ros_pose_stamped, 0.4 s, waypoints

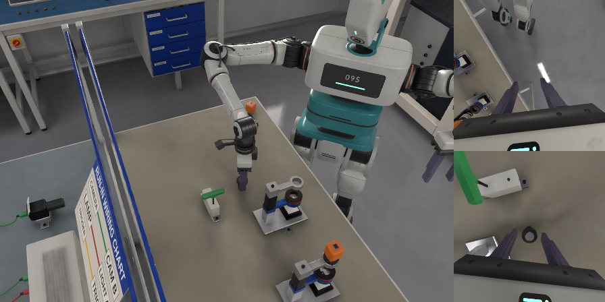R 464 -270 54, 0 0 -100, -93 -37 0, 66. L 421 310 290, 0 0 -100, -44 90 0, 60. Base. Camera 1303 -6 1135, -64 -25 -73, -37 93 1
right_pose: {position: {x: 0.4640, y: -0.2701, z: 0.0538}, orientation: {x: 0.828, y: -0.560, z: -0.001, w: 0.000}}
right_gripper: {position: 0.0657}
left_pose: {position: {x: 0.4207, y: 0.3096, z: 0.2897}, orientation: {x: 0.225, y: -0.974, z: 0.001, w: 0.000}}
left_gripper: {position: 0.0602}
base: {forward: 0.0000, left: 0.0000, turn_left: 0.000}

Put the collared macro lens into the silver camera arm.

right_pose: {position: {x: 0.4635, y: -0.2703, z: 0.0540}, orientation: {x: 0.828, y: -0.560, z: -0.001, w: 0.000}}
right_gripper: {position: 0.0013}
left_pose: {position: {x: 0.4206, y: 0.3096, z: 0.2897}, orientation: {x: 0.225, y: -0.974, z: 0.001, w: 0.000}}
